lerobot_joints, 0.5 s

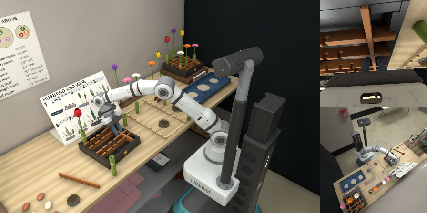R joints -32 44 69 13 94 25, 513 340 46, -49 -4 -87, 9 -100 0, 21. Torso joints 296. Base. Camera -425 988 1034, 56 -59 -58, -74 -67 -2
{"j1.pos": -31.8, "j2.pos": 44.1, "j3.pos": 68.5, "j4.pos": 13.1, "j5.pos": 94.1, "j6.pos": 24.7, "grip.pos": 19, "t1.pos": 296.1, "forward.pos": 0.0, "left.pos": 0.0, "turn_left.pos": 0.0}

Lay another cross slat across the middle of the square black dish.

{"j1.pos": -31.0, "j2.pos": 41.7, "j3.pos": 65.9, "j4.pos": 13.2, "j5.pos": 98.5, "j6.pos": 26.5, "grip.pos": 23, "t1.pos": 296.2, "forward.pos": 0.1, "left.pos": 0.0, "turn_left.pos": 0.0}
